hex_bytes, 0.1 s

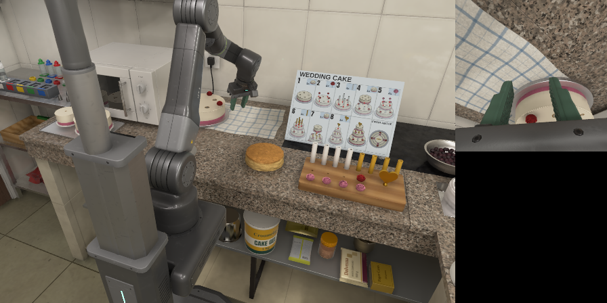R 39 594 1274, -17 93 31, -88 0 -48, 42. Base. Camera 743, 0 54 84, 100 1 0

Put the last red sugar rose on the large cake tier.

94077C77D8418148CB9ED800800800
